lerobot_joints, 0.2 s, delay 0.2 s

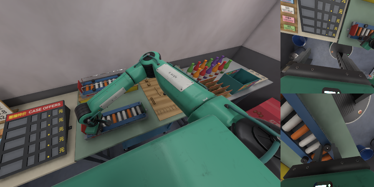R joints 87 -1 -109 103 -99 72 -141, 401 123 897, 1 1 -100, -92 40 -1, 32. L joints 19 104 -1 132 112 -94 41, 352 414 1173, 0 0 -100, 0 -100 0, 110. Torso joints 689. Base. Head -22 50. Camera 126 -26 1476, 59 -24 -77, -37 -93 0
{"right_j1.pos": 86.6, "right_j2.pos": -0.7, "right_j3.pos": -108.6, "right_j4.pos": 102.8, "right_j5.pos": -98.7, "right_j6.pos": 72.4, "right_j7.pos": -141.0, "right_grip.pos": 29, "left_j1.pos": 18.9, "left_j2.pos": 104.2, "left_j3.pos": -0.8, "left_j4.pos": 132.4, "left_j5.pos": 112.4, "left_j6.pos": -94.1, "left_j7.pos": 40.8, "left_grip.pos": 100, "t1.pos": 689.2, "forward.pos": 0.0, "left.pos": 0.0, "turn_left.pos": 0.0, "pan.pos": -22.0, "tilt.pos": 49.9}

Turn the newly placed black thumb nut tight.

{"right_j1.pos": 85.1, "right_j2.pos": -0.3, "right_j3.pos": -107.3, "right_j4.pos": 102.7, "right_j5.pos": -99.8, "right_j6.pos": 74.1, "right_j7.pos": -112.1, "right_grip.pos": 14, "left_j1.pos": 18.9, "left_j2.pos": 104.2, "left_j3.pos": -0.8, "left_j4.pos": 132.4, "left_j5.pos": 112.4, "left_j6.pos": -94.1, "left_j7.pos": 40.8, "left_grip.pos": 100, "t1.pos": 689.2, "forward.pos": 0.0, "left.pos": 0.1, "turn_left.pos": 0.0, "pan.pos": -21.9, "tilt.pos": 49.9}
